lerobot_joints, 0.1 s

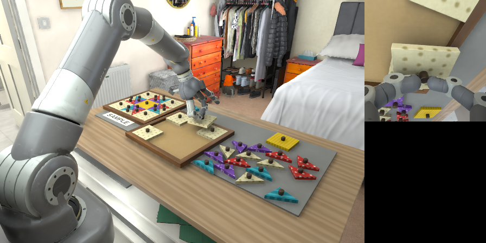R joints -20 42 -3 77 -42 65 0, 746 123 77, 25 -30 -92, 95 26 17, 8, tips 0 -18 158, 30 106 171, 0 13 160, -30 110 169. Torso joints 800. Base. Camera -46 -461 533, 67 59 -44, 66 -75 -1
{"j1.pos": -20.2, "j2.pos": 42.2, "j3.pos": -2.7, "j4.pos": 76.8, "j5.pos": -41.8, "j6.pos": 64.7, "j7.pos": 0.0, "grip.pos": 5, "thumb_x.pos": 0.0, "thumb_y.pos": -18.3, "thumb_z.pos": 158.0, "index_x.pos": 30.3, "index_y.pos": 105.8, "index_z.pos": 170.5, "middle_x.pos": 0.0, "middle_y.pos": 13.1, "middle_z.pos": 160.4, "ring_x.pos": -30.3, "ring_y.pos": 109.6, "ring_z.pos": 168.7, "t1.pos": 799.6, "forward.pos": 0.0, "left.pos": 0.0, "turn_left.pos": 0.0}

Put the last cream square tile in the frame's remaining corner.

{"j1.pos": -23.2, "j2.pos": 43.0, "j3.pos": -6.2, "j4.pos": 75.6, "j5.pos": -41.4, "j6.pos": 72.8, "j7.pos": 9.8, "grip.pos": 0, "thumb_x.pos": 0.0, "thumb_y.pos": -15.4, "thumb_z.pos": 156.1, "index_x.pos": 30.3, "index_y.pos": 105.4, "index_z.pos": 170.8, "middle_x.pos": 0.0, "middle_y.pos": 8.8, "middle_z.pos": 158.4, "ring_x.pos": -30.3, "ring_y.pos": 106.6, "ring_z.pos": 170.7, "t1.pos": 799.6, "forward.pos": 0.0, "left.pos": 0.0, "turn_left.pos": 0.0}
